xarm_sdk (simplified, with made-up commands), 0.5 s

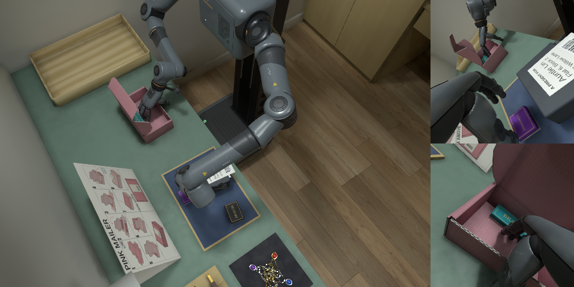R 458 -4 809, -10 0 -99, 99 3 -10, 96, tips 17 -13 122, 29 105 124, 6 107 124, -18 107 121. L 549 408 893, 15 -2 -99, 11 99 0, 64, tips 16 -6 124, 27 -87 125, 6 -87 125, -13 -40 67. Base. Camera 685 800 2063, -25 -37 -90, -82 57 -1
right.set_servo_cartesian([458.1, -3.6, 808.9, -174.0, 0.0, 91.7])
right.set_gripper_position(850)
right.move_thumb(17.0, -13.0, 121.7)
right.move_index(28.9, 104.8, 123.9)
right.move_middle(5.6, 107.3, 124.2)
right.move_ring(-18.0, 106.8, 120.9)
left.set_servo_cartesian([549.4, 408.5, 892.8, -179.9, 8.6, 173.5])
left.set_gripper_position(569)
left.move_thumb(16.4, -6.2, 123.7)
left.move_index(27.2, -86.9, 125.1)
left.move_middle(5.6, -86.9, 125.0)
left.move_ring(-13.1, -40.4, 66.6)
base.move(0.0, 0.0, 0.0)

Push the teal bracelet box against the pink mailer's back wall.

right.set_servo_cartesian([458.2, -3.6, 808.7, -174.0, 0.0, 91.7])
right.move_thumb(17.0, -12.5, 122.2)
right.move_index(28.6, 105.9, 123.9)
right.move_middle(5.6, 108.0, 124.6)
right.move_ring(-17.6, 107.4, 121.0)
left.set_servo_cartesian([557.1, 407.1, 861.8, -179.9, 8.6, 173.5])
left.set_gripper_position(581)
left.move_thumb(16.4, -5.2, 123.7)
left.move_index(27.2, -87.9, 125.1)
left.move_middle(5.6, -87.9, 125.0)
left.move_ring(-13.3, -40.6, 66.4)
base.move(0.1, 0.0, 0.0)
